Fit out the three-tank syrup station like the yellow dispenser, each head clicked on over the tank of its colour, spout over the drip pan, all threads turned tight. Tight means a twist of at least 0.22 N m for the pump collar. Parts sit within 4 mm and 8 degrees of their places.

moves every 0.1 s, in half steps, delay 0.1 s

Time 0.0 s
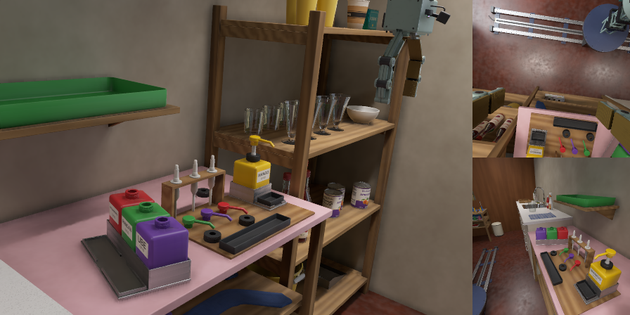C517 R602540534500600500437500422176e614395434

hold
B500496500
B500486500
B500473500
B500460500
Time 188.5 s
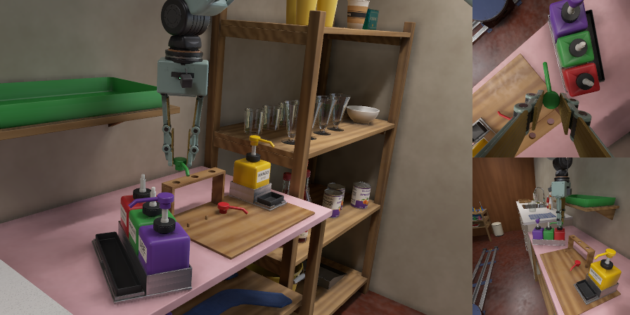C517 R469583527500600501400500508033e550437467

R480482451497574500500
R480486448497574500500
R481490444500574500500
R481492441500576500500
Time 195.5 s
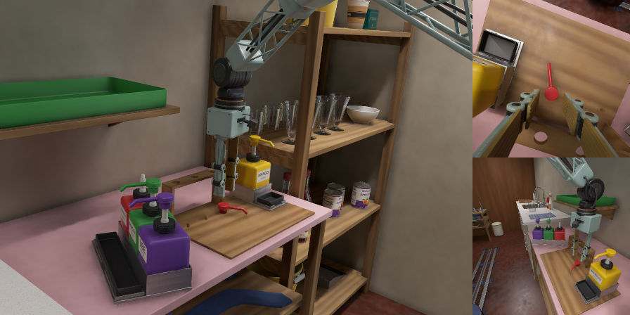C517 R500620576500600500454500411050e560466503

hold
hold
hold
R500520500
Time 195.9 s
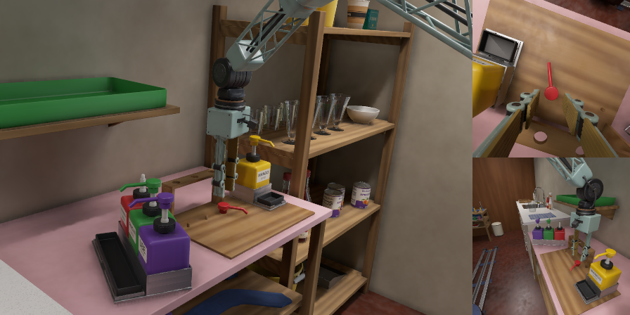C517 R500620576500600500454500411050e560465503

R500540500
R501550498
R501542498
R501534498
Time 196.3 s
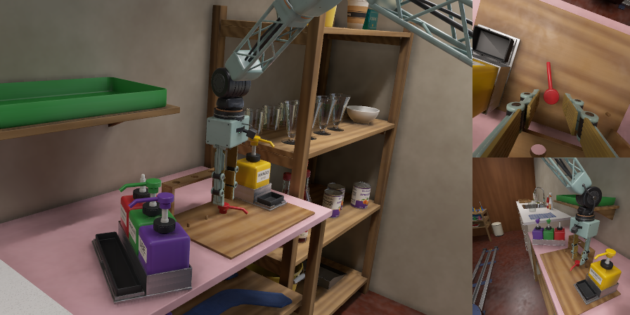C517 R500629575500600500454500411050e558471505

R500528500
R500514500
hold
hold
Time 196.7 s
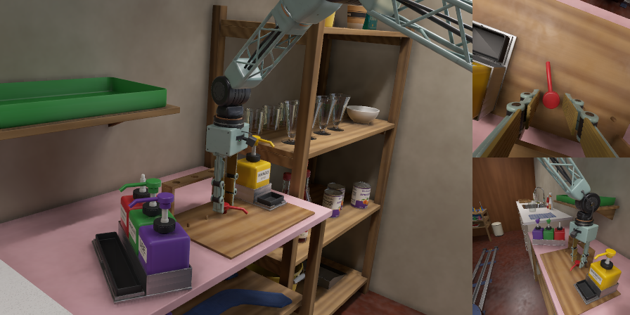C517 R500633575500600500454500411050e558473505

hold
R500500500500500500460
R500500500500500500460
R500500500500500500460
R500500500500500500461
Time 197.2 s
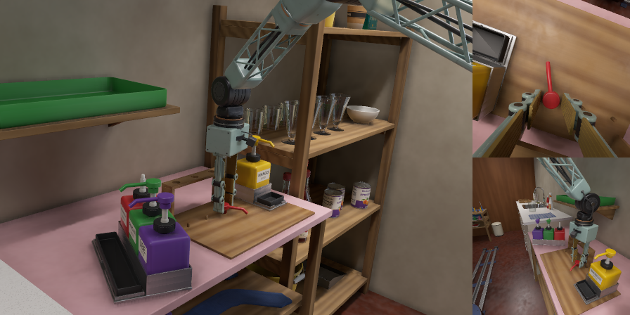C517 R500633575500600500454500411039e558473505

hold
hold
R500494500
R500466500
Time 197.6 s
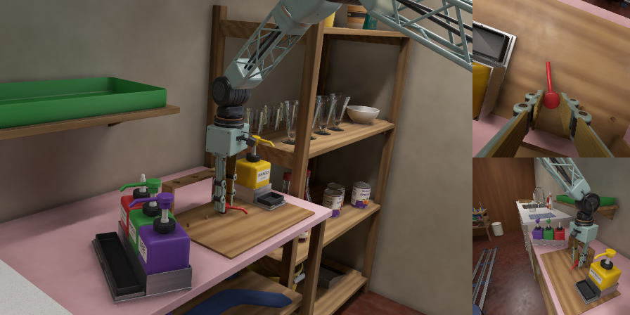C517 R500633575500600500454500411034e558473505

R500432500
R500404500
R500398500
R497396498
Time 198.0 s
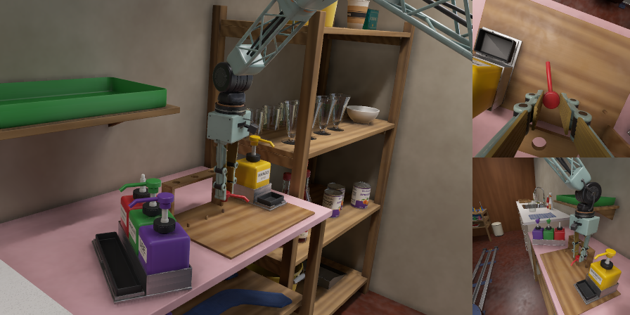C517 R500620575499600501454501411034e560464502

R491398493498504499500
R477420474498528499500
R462446457497556498500
R452466448498570499500
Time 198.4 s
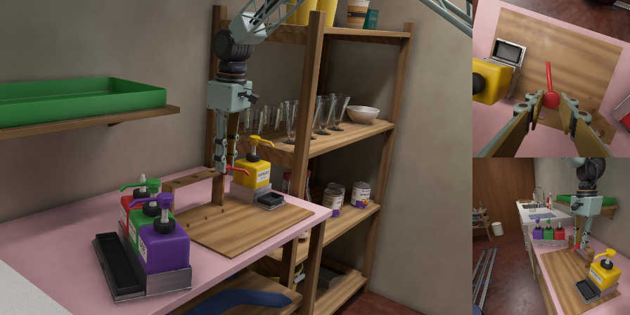C517 R497598572499600501442500419034e562451494

R448474443498572499500
R448476440499572502500
R447474442499572502500
R447474442497572500500
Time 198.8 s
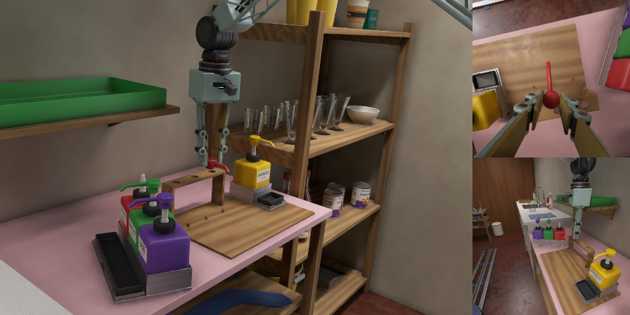C517 R485592559500600501408500461034e556447486

R447476442497572500500
R448478440499572502500
R448474440499572502500
R448474443500572500500
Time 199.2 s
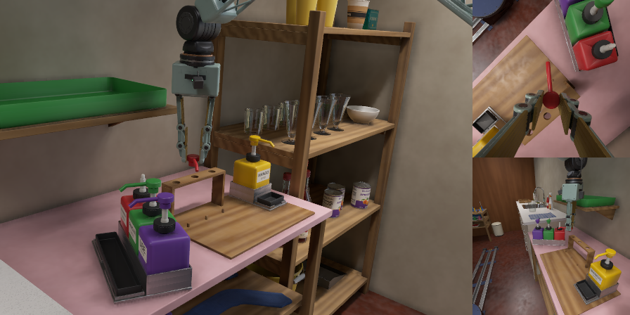C517 R474587547500600501401500514034e551444478

R450478444497572500500
R451478443499574502500
R445476441499574502500
R443476439499572502500
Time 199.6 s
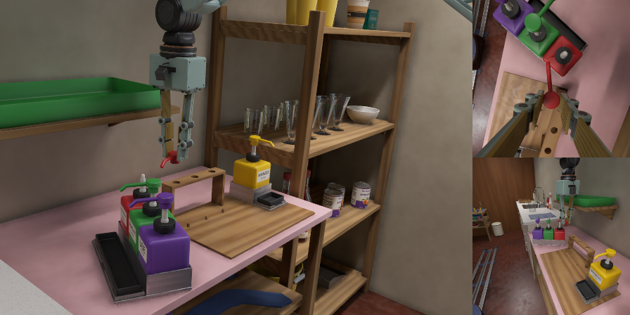C517 R465583536500600500419500558034e547443472

R445482441500572500500
R451488443499568502500
R457496451499558502500
R467512464499544502500
